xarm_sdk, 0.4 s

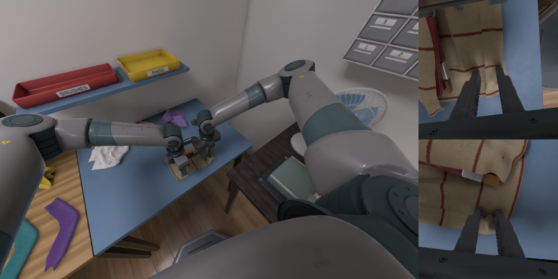R 524 -184 15, 1 0 -100, 21 -98 1, 24. L 491 -37 17, 0 0 -100, -98 -20 0, 27. Base. Head -23 49. Camera 128 -31 650, 60 -25 -76, -38 -92 0
right.set_servo_cartesian([523.7, -184.1, 14.9, 179.7, -0.5, 12.4])
right.set_gripper_position(162)
left.set_servo_cartesian([490.8, -36.9, 16.5, -180.0, 0.0, -78.4])
left.set_gripper_position(183)
base.move(0.0, 0.0, 0.0)
head.move(-22.6, 49.2)

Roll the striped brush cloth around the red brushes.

right.set_servo_cartesian([523.8, -184.5, 14.9, 179.7, -0.5, 12.4])
right.set_gripper_position(142)
left.set_servo_cartesian([490.5, -36.8, 16.6, -180.0, 0.1, -78.4])
left.set_gripper_position(149)
